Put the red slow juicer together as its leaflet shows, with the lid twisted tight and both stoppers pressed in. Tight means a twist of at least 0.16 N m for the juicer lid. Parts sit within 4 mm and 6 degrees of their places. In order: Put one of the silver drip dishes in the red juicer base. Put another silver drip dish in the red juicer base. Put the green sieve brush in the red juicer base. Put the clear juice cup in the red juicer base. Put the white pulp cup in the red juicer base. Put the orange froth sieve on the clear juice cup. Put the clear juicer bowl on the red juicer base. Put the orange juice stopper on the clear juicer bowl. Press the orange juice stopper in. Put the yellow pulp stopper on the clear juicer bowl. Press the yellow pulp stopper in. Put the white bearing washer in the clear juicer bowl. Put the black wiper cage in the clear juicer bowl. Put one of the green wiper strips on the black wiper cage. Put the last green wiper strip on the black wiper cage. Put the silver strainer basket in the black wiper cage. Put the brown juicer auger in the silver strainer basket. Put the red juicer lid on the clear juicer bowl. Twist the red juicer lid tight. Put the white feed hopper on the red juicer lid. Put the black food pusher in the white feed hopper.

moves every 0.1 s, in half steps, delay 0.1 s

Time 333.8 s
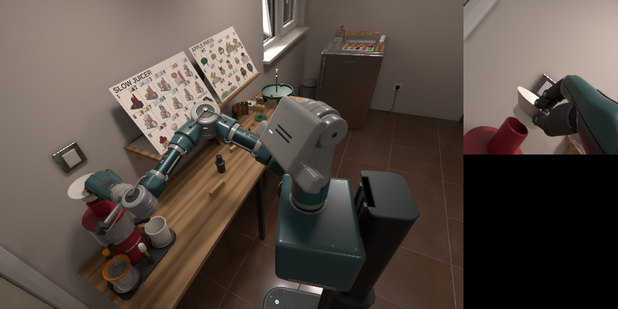C540 R378630374435566539442425531000t515541624i524554626m505554625r489542556l478542551e469599415

hold
R501500496497500497500
R499504494495500495500
R499506494495500495500
R499508494497500497500
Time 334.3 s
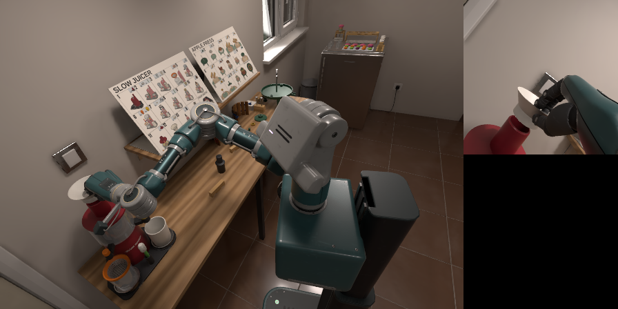C540 R377632373437569537440427533000t515541624i524554626m505554625r489542556l478542551e468600415

R501510494
R503510497
R503510497
R502510498
R501510496
